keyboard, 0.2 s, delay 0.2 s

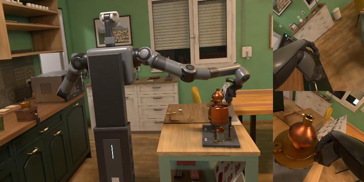R 595 457 1688, -19 98 1, 4 0 100, 15, tips 16 32 122, 25 64 124, 6 63 123, -13 40 64. L -456 296 2175, 0 100 0, -22 0 -98, 17, tips 17 -23 108, 26 -69 109, 6 -44 75, -13 -40 67. Base. Camera 1464, -2 20 98, 100 8 0

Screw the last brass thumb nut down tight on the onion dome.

R> a1 r1 w1 i2 e19 j3 x14 thumb -1 -5 3 index 0 4 2 middle 0 3 2 ring 0 0 -3
